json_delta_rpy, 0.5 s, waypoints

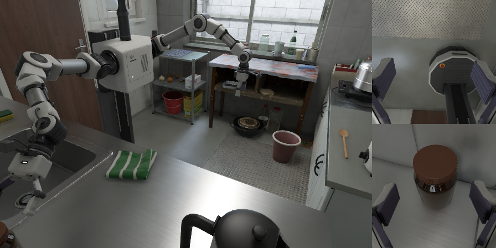R 494 -932 142, 31 -83 -46, -94 -34 0, 91. L 680 247 46, 0 0 -100, 0 -100 0, 96. Camera 1020 -1051 582, -41 76 -50, 88 48 1

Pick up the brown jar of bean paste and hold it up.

{"right": {"position": {"x": 5.9, "y": -22.5, "z": -4.7}}, "left": {"position": {"x": -0.2, "y": 0.1, "z": 0.1}}}
